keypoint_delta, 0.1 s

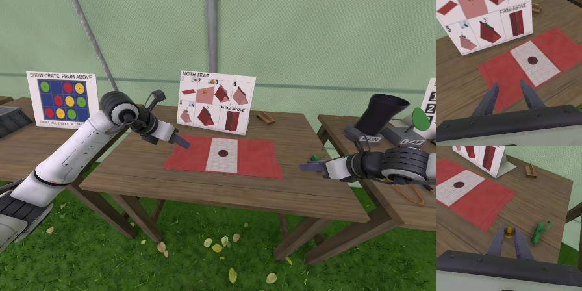R 340 426 365, -19 75 63, 95 0 30, 26. L -151 368 434, 27 82 50, 88 0 -48, 60. Base. Head 6 41. Camera 493, 0 66 75, 100 0 0

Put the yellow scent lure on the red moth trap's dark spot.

R518490458502490512490490508 L500500500500500500500499500 B500500500
